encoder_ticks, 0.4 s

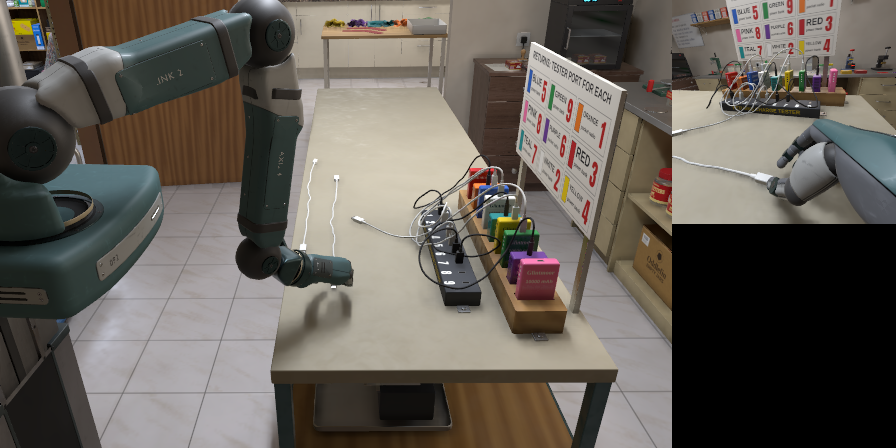R joints -44 70 122 -66 58, 386 360 32, -1 69 -72, 100 2 0, 7, tips 15 31 124, 16 62 124, 6 44 74. Torso joints 800. Base. Camera 473 -588 639, -8 89 -45, 100 8 -1
1553,2840,3436,1292,2706,7,15,31,124,16,62,124,6,44,74,800,0,0,2048

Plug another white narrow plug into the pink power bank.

1527,2866,3379,1329,2697,11,14,28,125,15,65,125,6,44,74,800,0,0,2048
